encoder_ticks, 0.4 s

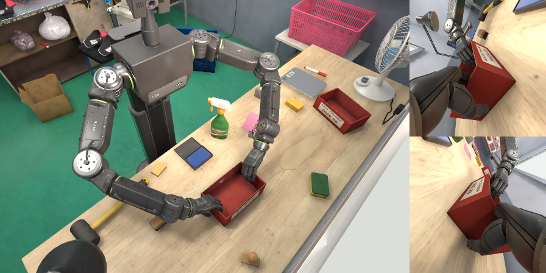R joints 65 45 -81 78 123 -42 -90, 591 -145 23, 36 22 -91, -2 97 23, 24, tips 12 21 105, 17 58 105, 4 58 105, -11 58 102, -23 60 91. L joints 77 40 -97 87 113 -26 -67, 581 64 43, 38 -19 -90, -4 97 -22, 27, tips 12 -20 104, 18 -60 105, 3 -60 105, -10 -60 102, -23 -62 92. Torso joints 767. Base. Camera 838 -387 919, -47 39 -79, 63 77 0
2792,2562,1129,2930,3450,1574,1018,24,12,21,105,17,58,105,4,58,105,-11,58,102,-23,60,91,2925,2506,948,3043,3337,1757,1286,27,12,-20,104,18,-60,105,3,-60,105,-10,-60,102,-23,-62,92,767,0,0,2048

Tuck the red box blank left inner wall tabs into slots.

2787,2557,1128,2924,3446,1580,1011,24,12,22,105,17,58,105,4,57,105,-11,58,102,-23,60,91,2932,2506,944,3041,3347,1756,1281,28,12,-19,104,18,-60,105,3,-60,105,-10,-60,102,-24,-63,92,766,0,0,2048
